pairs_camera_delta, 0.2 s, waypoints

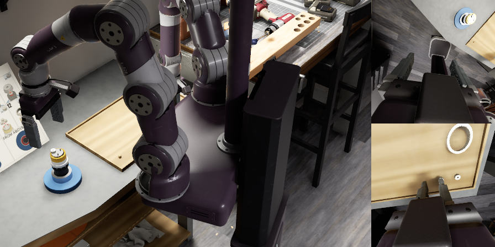R -49 -51 2026, 1 77 63, 65 -49 58, 30. L -343 15 1406, 1 77 64, 36 -60 71, 94. Base. Camera 1309, -1 -77 -64

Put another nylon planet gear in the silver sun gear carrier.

R: position x=+12 y=-3 z=+14 rotation rx=+0.5 ry=+0.1 rz=-0.2 | L: position x=+0 y=+0 z=+0 | base forward=+0 left=+0 turn_left=+0.0
